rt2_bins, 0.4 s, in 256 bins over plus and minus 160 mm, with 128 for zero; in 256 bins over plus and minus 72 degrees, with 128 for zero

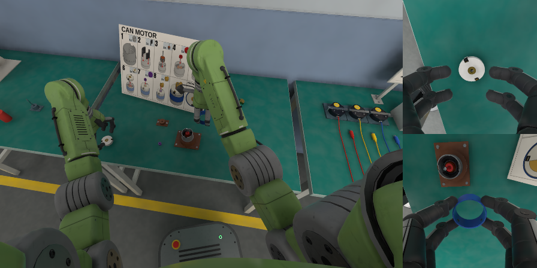R 518 -82 133, 0 -1 -100, 95 -31 1, 32, tips 19 -24 146, 18 24 146, -18 24 146, -18 -24 146. L 537 322 41, 0 0 -100, 91 -41 0, 47, tips 19 32 131, 18 -32 130, -18 -32 130, -18 31 131. Base. Camera 101 -9 689, 52 -8 -85, -15 -99 0

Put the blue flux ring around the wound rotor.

0 115 176 115 128 128 128 220 128 128 128 128 128 128 128 128 128 128 128 128 128 128 128 128 128 128 160 128 128 128 128 128 128 128 128 128 128 128 128 128 128 128
